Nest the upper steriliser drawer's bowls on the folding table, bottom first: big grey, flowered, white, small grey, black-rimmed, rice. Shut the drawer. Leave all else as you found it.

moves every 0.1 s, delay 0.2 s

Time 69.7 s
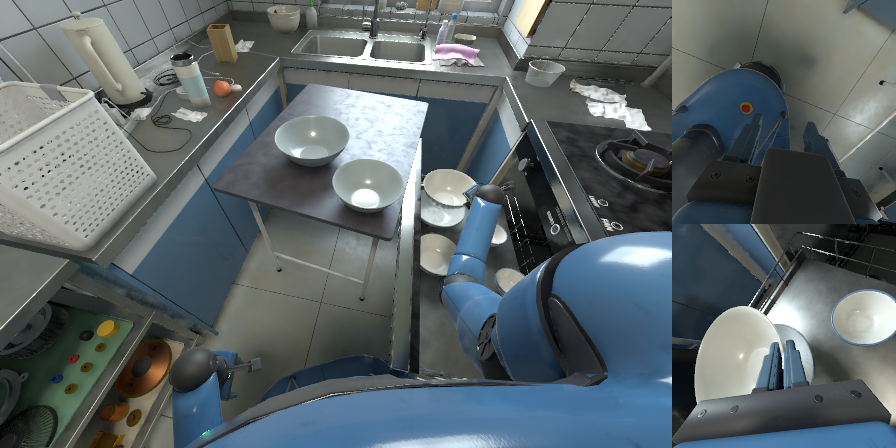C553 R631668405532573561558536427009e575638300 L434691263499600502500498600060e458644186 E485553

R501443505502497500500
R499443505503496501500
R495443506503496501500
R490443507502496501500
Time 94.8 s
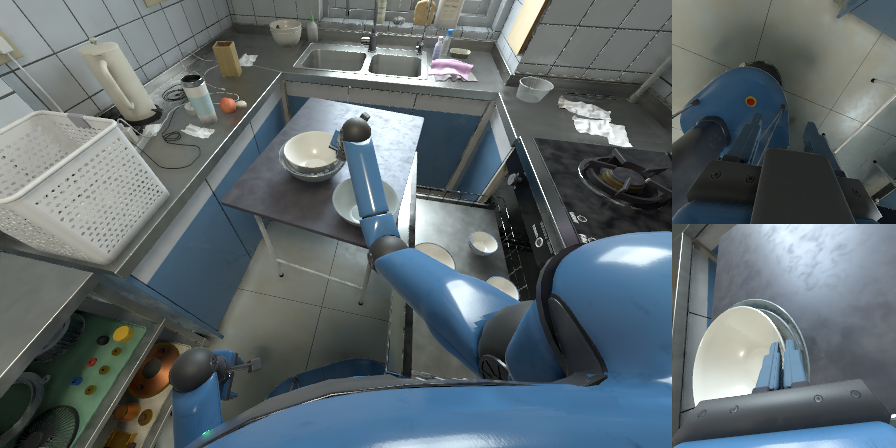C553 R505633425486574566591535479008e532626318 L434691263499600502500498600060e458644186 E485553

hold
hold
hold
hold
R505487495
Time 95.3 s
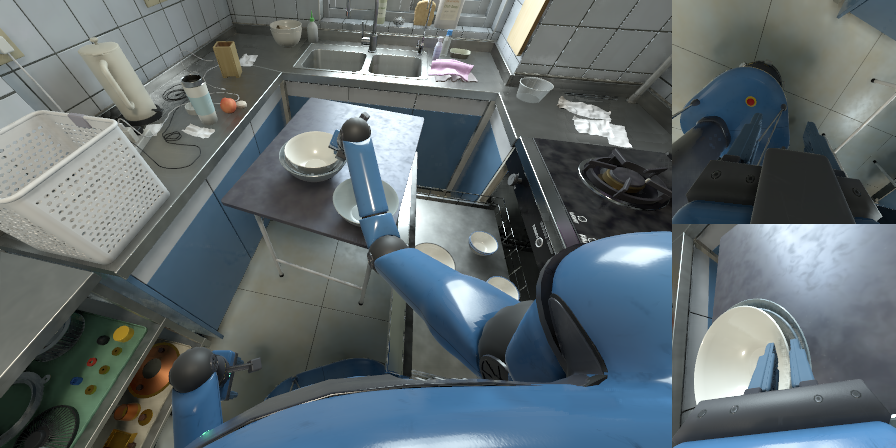C553 R505633425486574566591536479020e532626318 L434691263499600502500498600060e458644186 E485553

R510473489
R518466481
R526470475499501501500
R536487472499501502500
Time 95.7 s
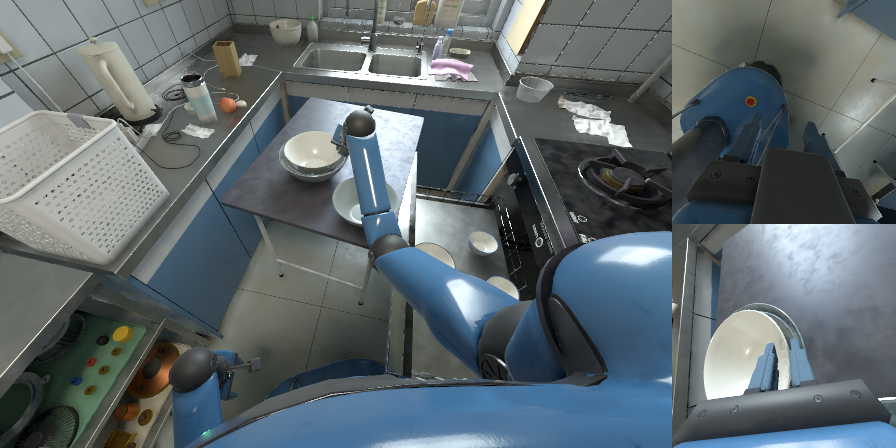C553 R511622419486574566591536479020e533626319 L434691263499600502500498600060e458644186 E485553

R543504470500501503503
R544512467
R542512464500500502505
R539511461500500503500
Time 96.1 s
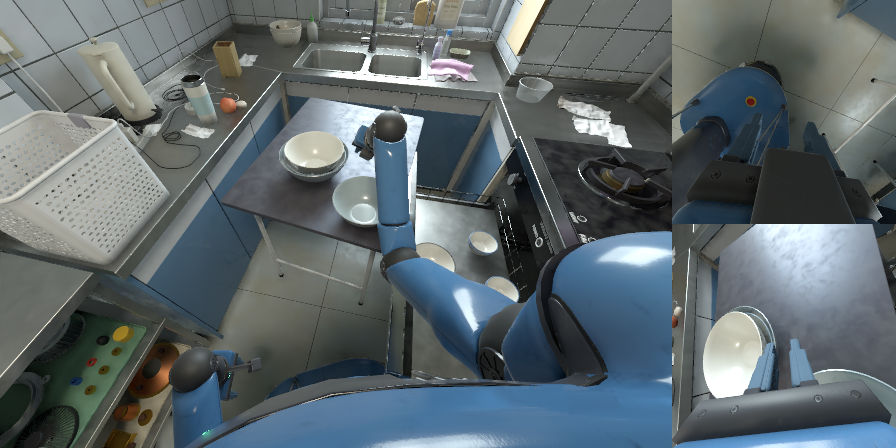C553 R526622407484573566589539478020e542634311 L434691263499600502500498600060e458644186 E485553

R536510458
R533509454500500501500
R530507452501500501503
R526505452501500501500
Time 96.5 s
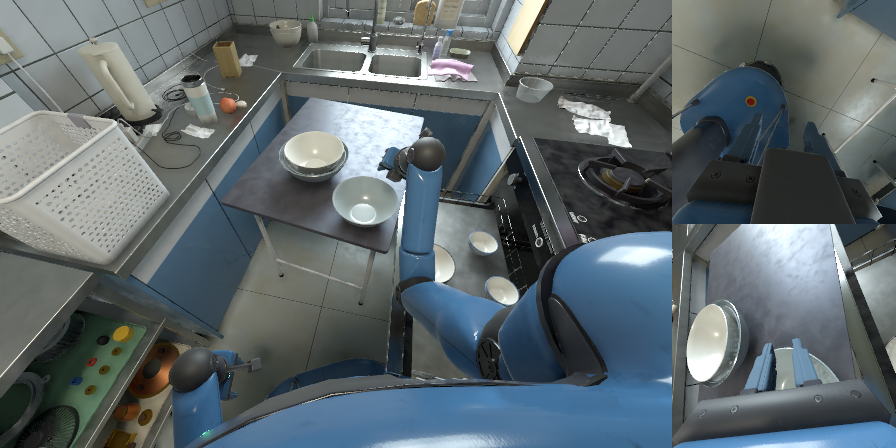C553 R542626389482572567588542478025e551644297 L434691263500600502500498600060e458644186 E485553

R521503454501499501500
R515502461
R510501471501500500500
R505501485
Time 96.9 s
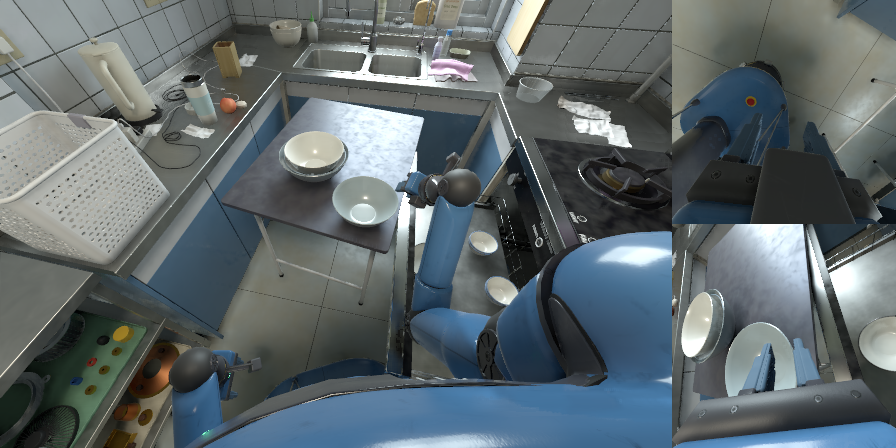C553 R552627370481570568588544480028e554650283 L434691263499600502500498600060e458644186 E485553

hold
R500500500
hold
hold
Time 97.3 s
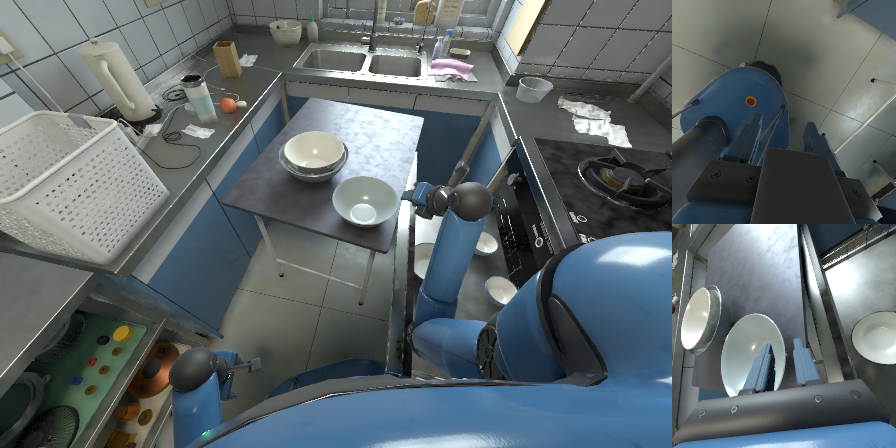C553 R553627366481570569588544480028e555651279 L434691263499600502500498600060e458644186 E485553

hold
R500501500
hold
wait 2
R494509505500499500500
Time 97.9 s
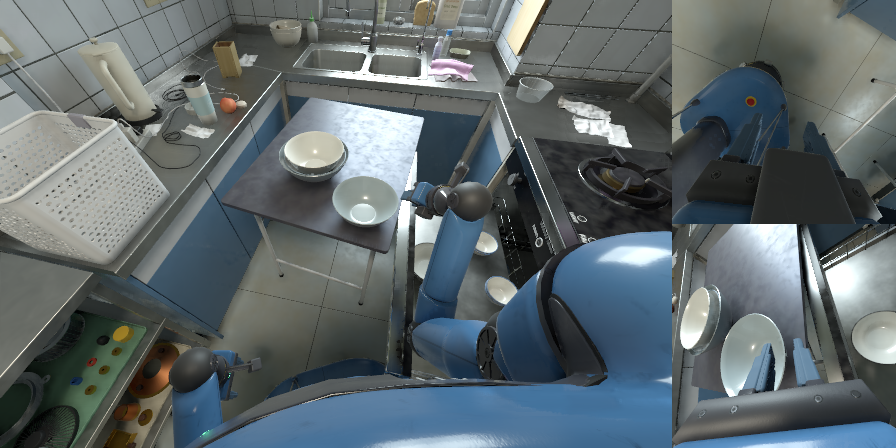C553 R553628366481570569588544480028e555651279 L434691263499600502500498600060e458644186 E485553

R487519510
R486523512
R489523511
R491521510
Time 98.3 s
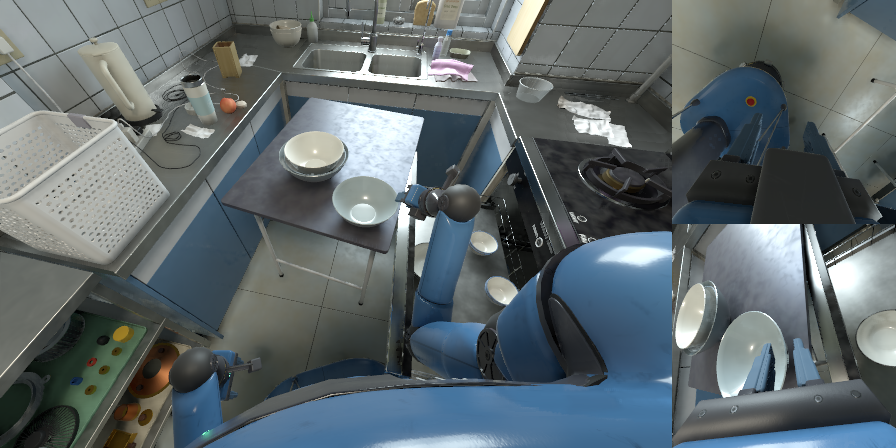C553 R549634369480570568588544481028e553652276 L434691263499600502500498600060e458644186 E485553

R493518508
R496510505
hold
hold
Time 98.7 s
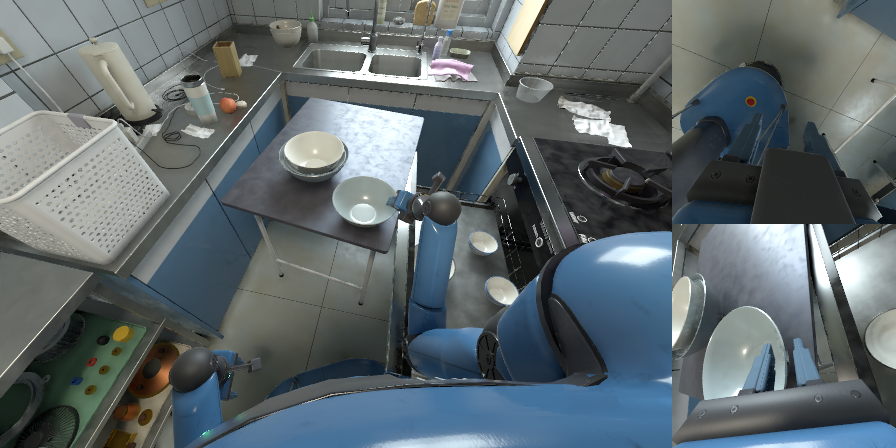C553 R546642373480570568588544481028e551653272 L434691263499600502500498600060e458644186 E485553

R500499499500500500472
hold
R500500500
hold
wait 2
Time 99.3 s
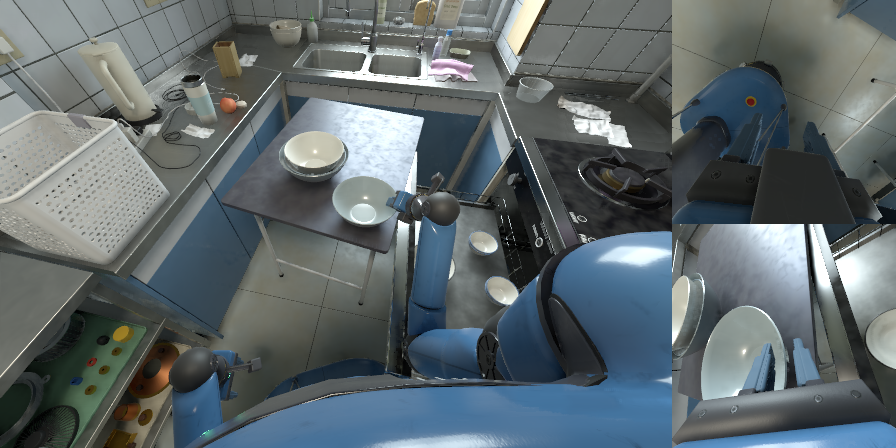C553 R546642373480570568588544481016e551653272 L434691263499600502500498600060e458644186 E485553

hold
hold
R500486500
R499472501
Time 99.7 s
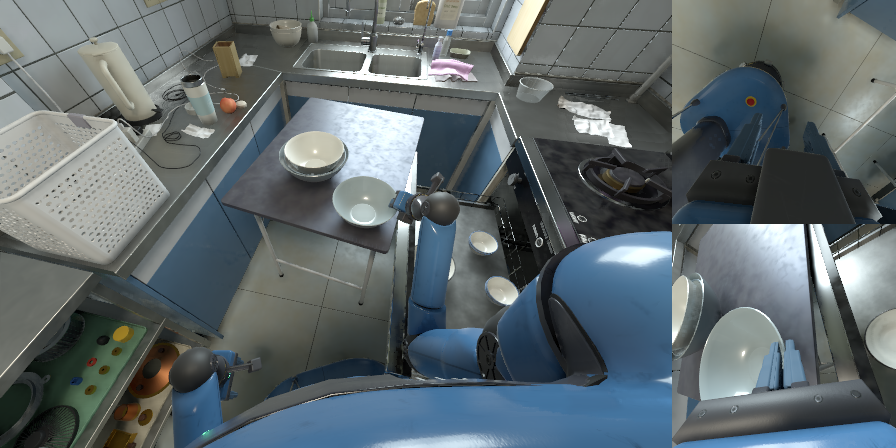C553 R546642373481570568588543481008e551653272 L434691263499600502500498600060e458644186 E485553

R496460509
R494456518502500502500
R491458527
R489464534501500502500
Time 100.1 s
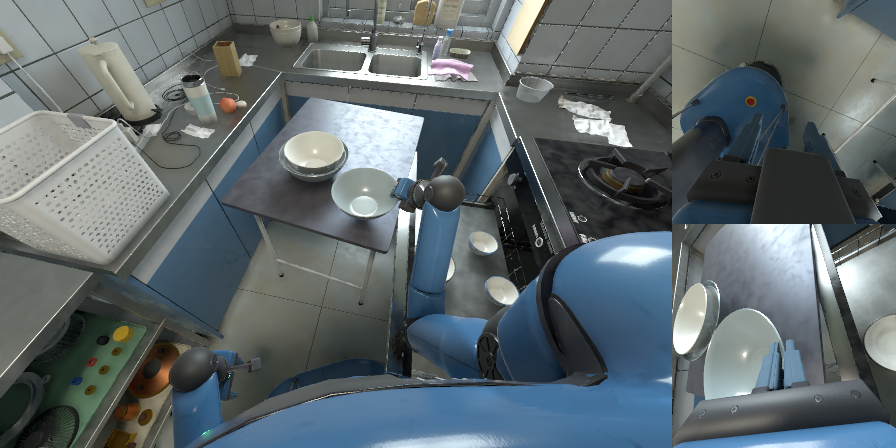C553 R545627377481570568589542481009e552648287 L434691263499600502500498600060e458644186 E485553

R488466537
R487467537
R483470536
R478474536
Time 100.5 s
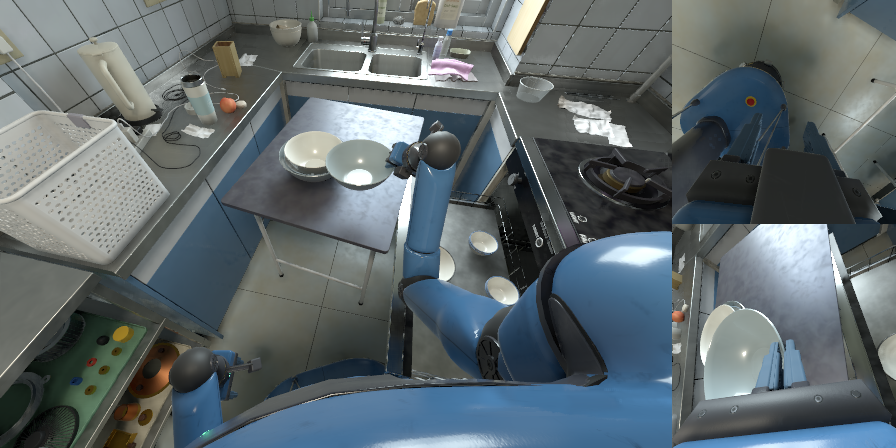C553 R539613393481571568588542481009e550637307 L434691263499600502500498600060e458644186 E485553

R471481535
R466488533
R461494530
R459498527
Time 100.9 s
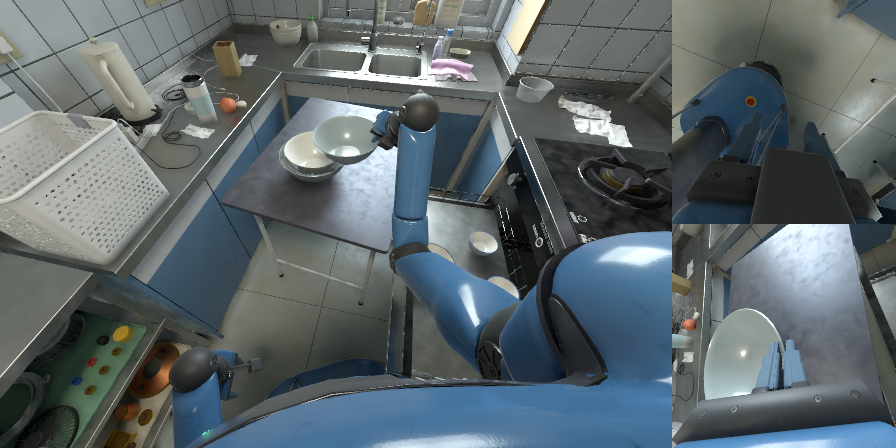C553 R528605409481570568588542480009e543627319 L434691263499600502500498600060e458644186 E485553

R459501525
R462501524
R469500519
R478499513
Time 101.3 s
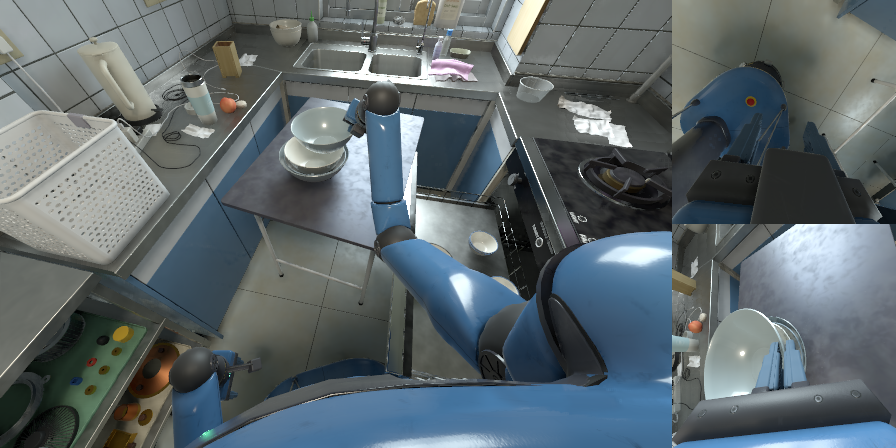C553 R510606421481570569588542480009e534620324 L434691263499600502500498600060e458644186 E485553

R489499506
hold
hold
R500498499501500503500
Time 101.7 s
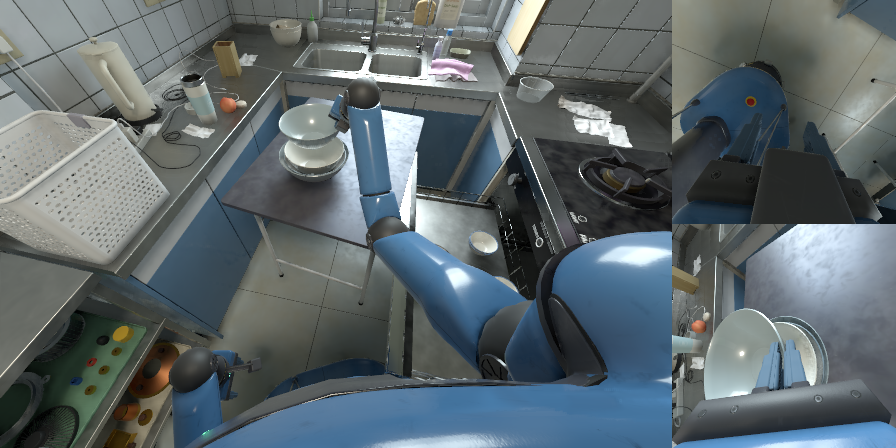C553 R504607424481570569588543481009e531617325 L434691263499600502500498600060e458644186 E485553

hold
R501504499500500500500
R503515500499500496500
R504524500498500494500
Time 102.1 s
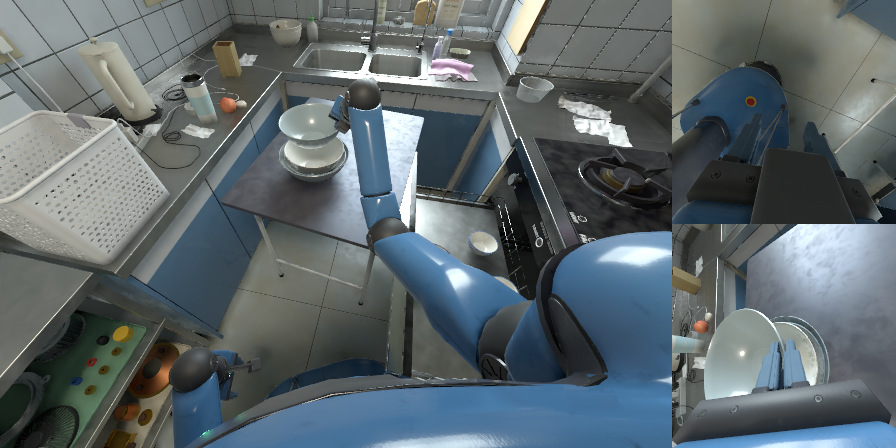C553 R505608424481570569588543481009e531618325 L434691263499600502500498600060e458644186 E485553

R504528500497500493500
R503527500498500494500
R502520500499500498500
R501515499
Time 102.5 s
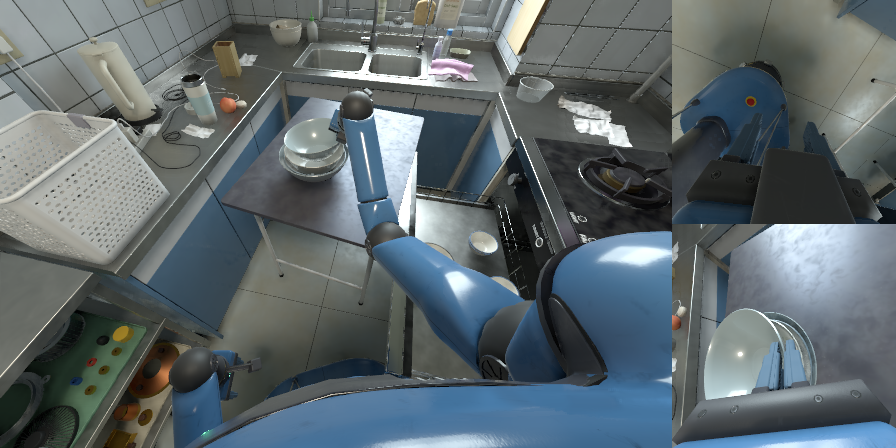C553 R506620425490575566593531479009e530620322 L434691263499600502500498600060e458644186 E485553

R500512499500500501500
R500509499
hold
hold
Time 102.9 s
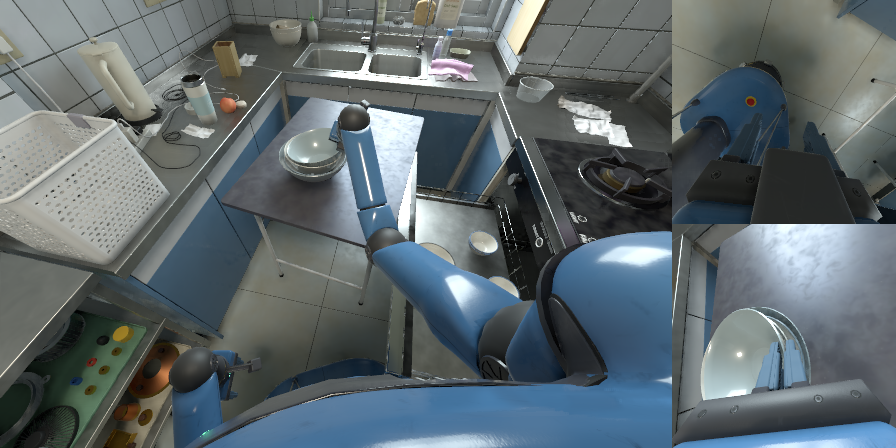C553 R506626425491575565593529479009e530623321 L434691263499600502500498600060e458644186 E485553

R500501499500500500512
hold
hold
hold
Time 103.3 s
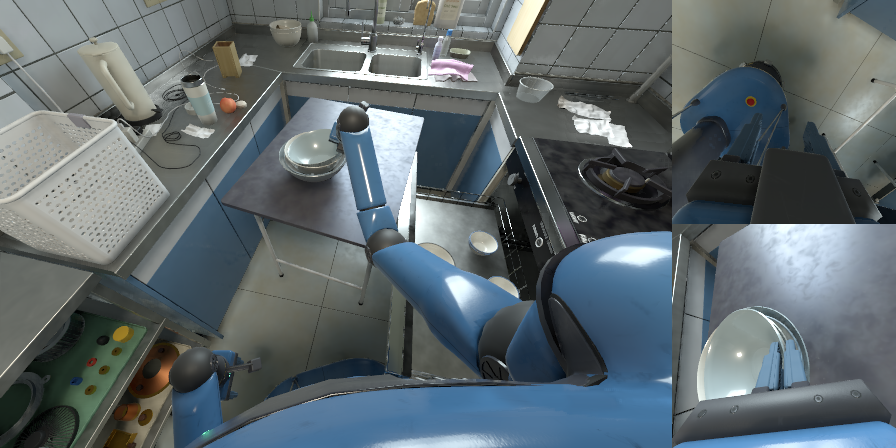C553 R507627425492575565594528479009e530623321 L434691263499600502500498600060e458644186 E485553

hold
hold
R500499499
R502491497
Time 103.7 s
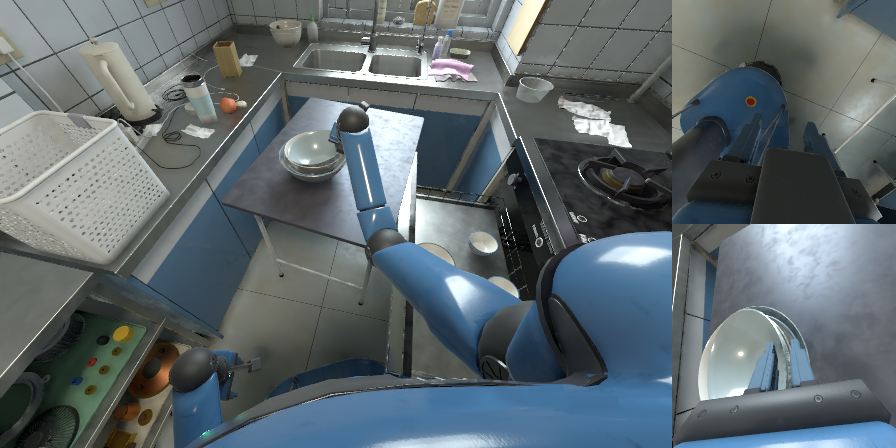C553 R506626425491575565593529479021e530623321 L434691263499600502500498600060e458644186 E485553

R503482496
R502479500
R501482506
R501490505
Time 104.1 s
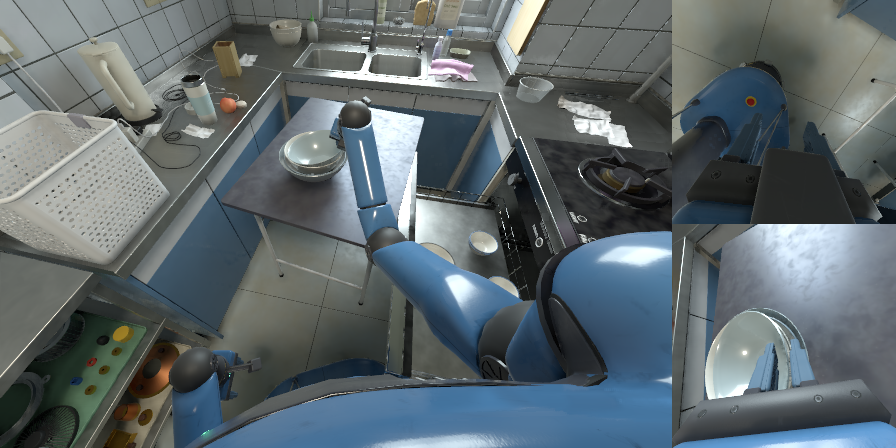C553 R507620424491575565593529479021e530621322 L434691263499600502500498600060e458644186 E485553

hold
R500500500
R500500500500500500479
hold
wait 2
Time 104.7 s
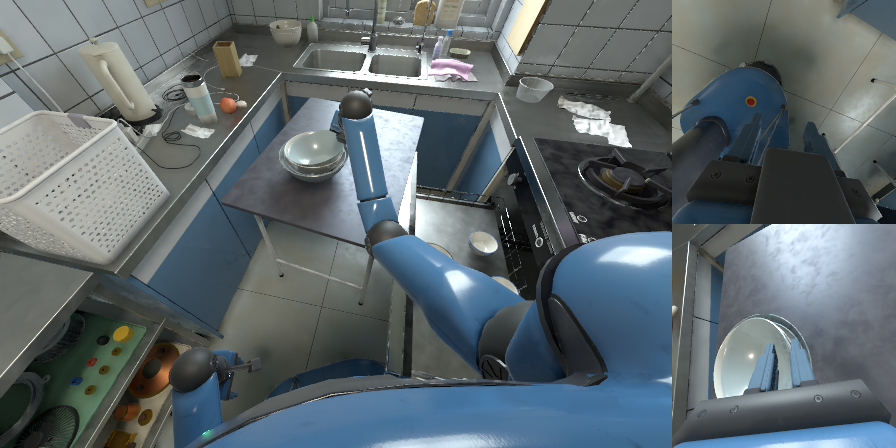C553 R507618426491575565593529479021e530619324 L434691263499600502500498600060e458644186 E485553

hold
R500499500
R500500500
R500505500
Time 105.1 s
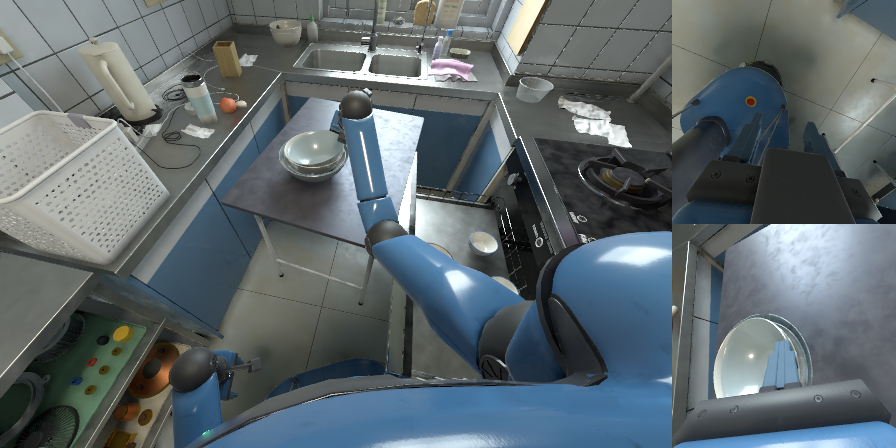C553 R507618426491575565593529479000e530619324 L434691263499600502500498600060e458644186 E485553

R500510500
R500511500
R500511500
R500512500
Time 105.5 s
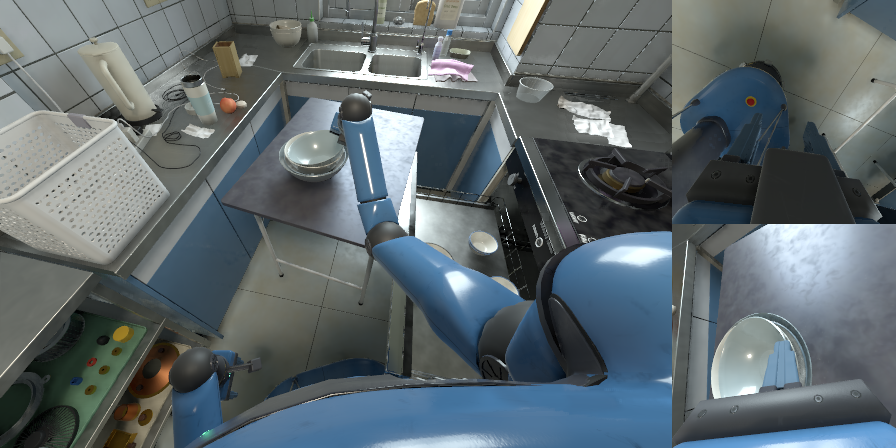C553 R507621426491575565593529479000e530620323 L434691263499600502500498600060e458644186 E485553

R500511500
R500507500
hold
hold
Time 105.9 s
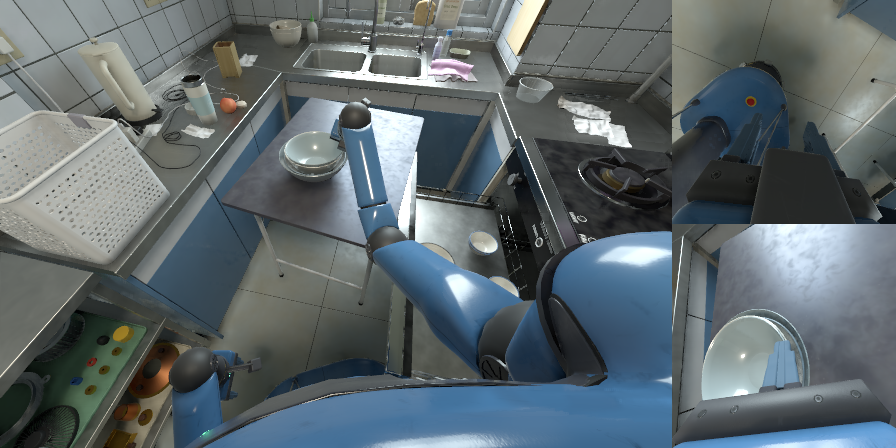C553 R507625426491576565593529479000e531622321 L434691263499600502500498600060e458644186 E485553

R502484500
R506472500500501501500
R523481498500505505500
R543500494499508508510
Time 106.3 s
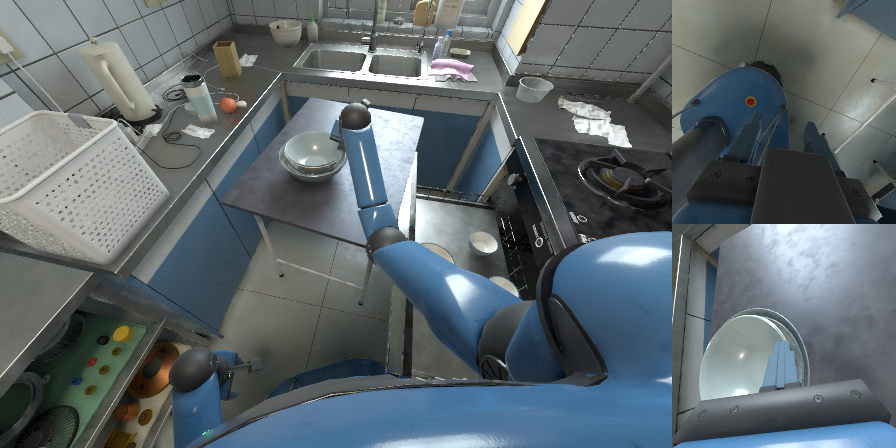C553 R508621426491575565593530479000e531620323 L434691263499600502500498600060e458644186 E485553

R552513491498510509506
R554518489498511510508
R553519486499511510500
R552519482500511510504
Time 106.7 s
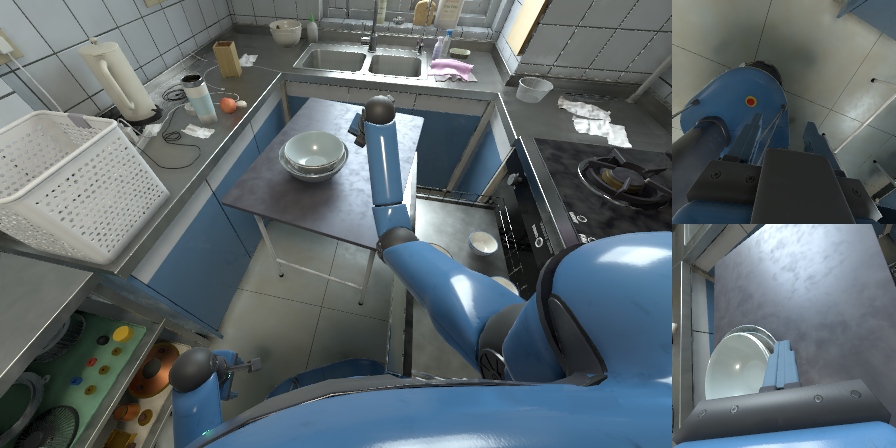C553 R526622423490575565586540467000e542626320 L434691263499600502500498600060e458644186 E485553

R551518478500511511500
R550517476500511511503
R549516473500511511500
R546516470500512511504
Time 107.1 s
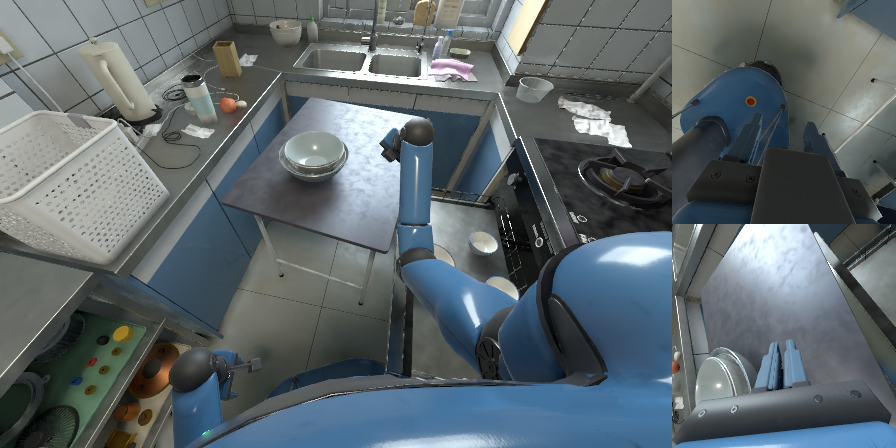C553 R549630414489574567571553453013e554636310 L434691263500600502500498600060e458644186 E485553

R543519468499512511500
R540524467497511511504
R536532467495511512500
R531539468493510512504
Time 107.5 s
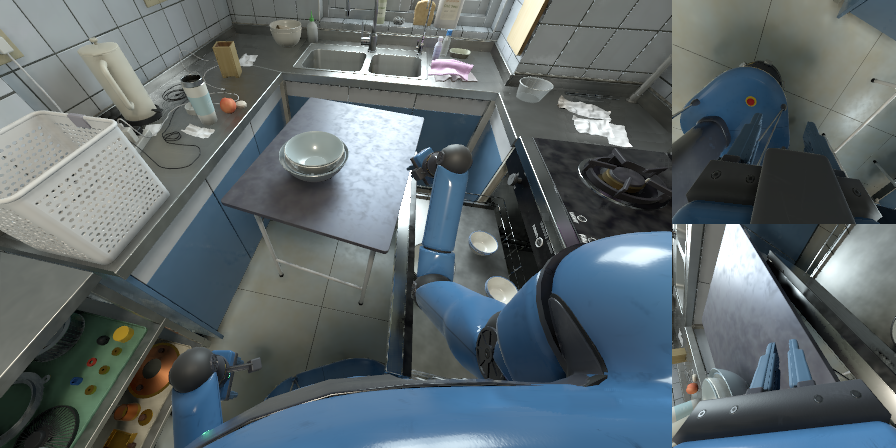C553 R569638401488572568552563442021e561643296 L434691263500600502500498600060e458644186 E485553

R527541467492510512500
R524541465491511513503
R521541463491511514500
R519540461492512514500
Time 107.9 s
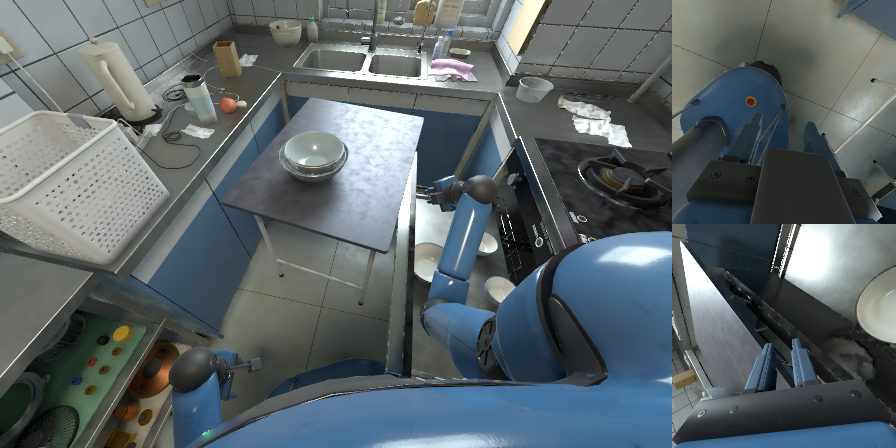C553 R582655386485576563529564429028e563649283 L434691263499600502500498600060e458644186 E485553

R516539459493513515500
R513538458493513516500
R509536456493514517500
R505536454494514517500
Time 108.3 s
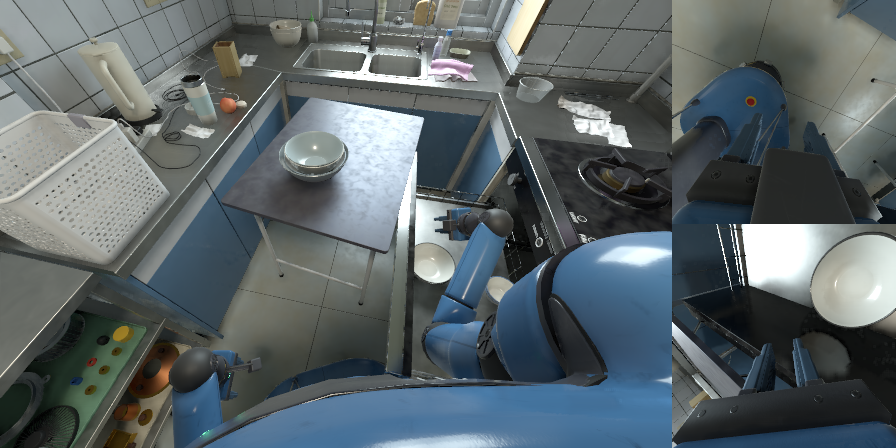C553 R590673368478579557500559419028e561652270 L434691263499600502500498600060e458644186 E485553

R502538456495513515500
R499540460496510512500
R496543466498505507500
R495544471499502502500
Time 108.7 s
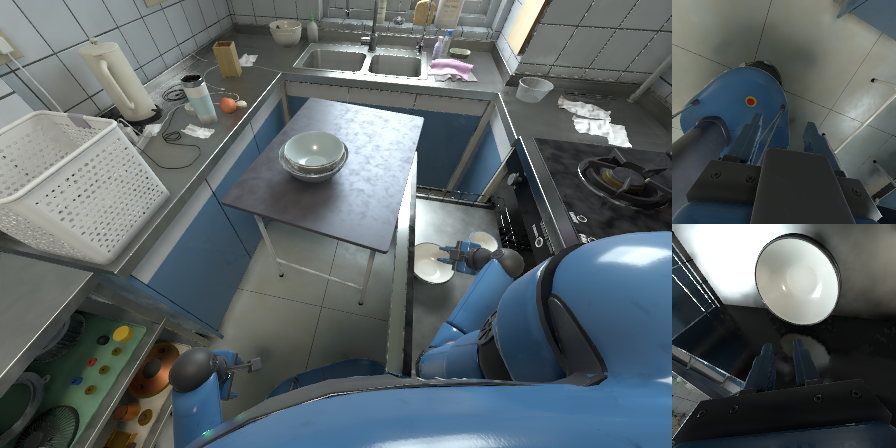C553 R592689349470577556470548418028e553654258 L434691263499600502500498600060e458644186 E485553

R495536477
R495525483
R497513490
hold
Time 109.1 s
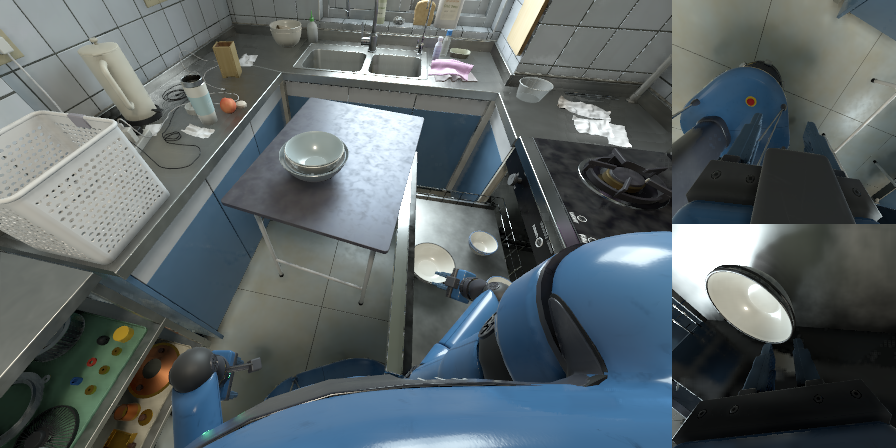C553 R590706337469577556466546418028e547654252 L434691263499600502500498600060e458644186 E485553

R500500500
hold
R500501501
R499510506
R499519511
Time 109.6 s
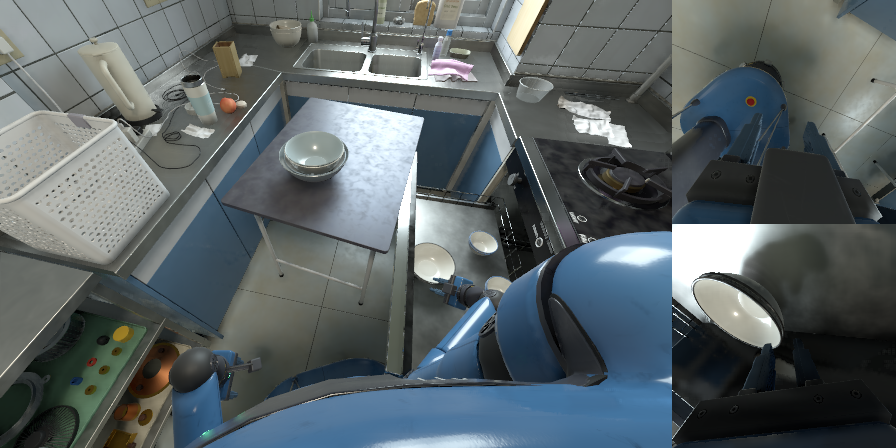C553 R589708335469577556466546418028e546654252 L434691263499600502500498600060e458644186 E485553

R499523513
R498524513
R499522513
R499518510500500500472
